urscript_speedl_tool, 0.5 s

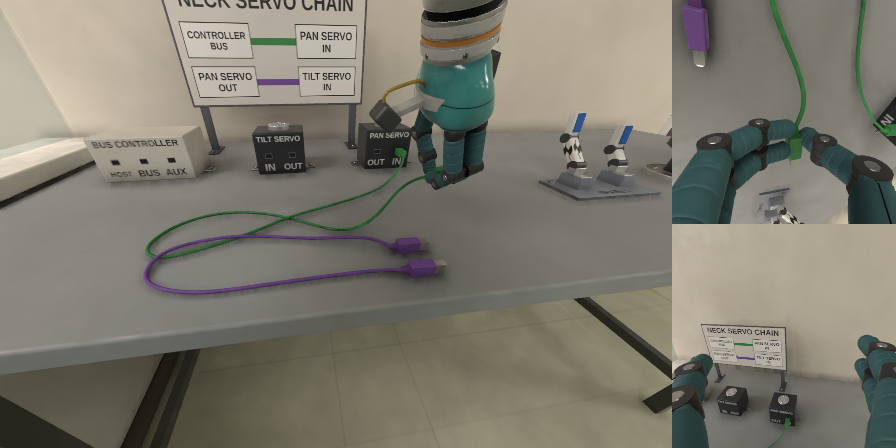R 226 -285 278, -35 7 94, 94 -2 35, 126, tips 0 -75 146, 12 74 147, -12 74 147. L 139 118 301, 24 91 35, -30 -27 92, 5, tips 0 22 146, 12 1 138, -12 -1 140. Base. Head 14 33. Camera 187, 0 55 84, 100 0 0

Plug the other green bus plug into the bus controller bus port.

speedl(in_tool([0.000, 0.000, 0.000, 0.00, 0.00, 0.00]), a=5) # right
rq_move(0) # right
set_thumb([0.000, 0.000, 0.000]) # right
set_index([0.000, 0.000, 0.000]) # right
set_middle([0.000, 0.000, 0.000]) # right
speedl(in_tool([0.159, 0.075, -0.050, 0.28, -0.23, -0.56]), a=5) # left
rq_move(255) # left
set_thumb([0.000, 0.000, 0.000]) # left
set_index([0.000, 0.000, 0.000]) # left
set_middle([0.000, 0.000, 0.000]) # left
set_base([0.000, 0.000, 0.000])
set_head([0.00, 0.00])
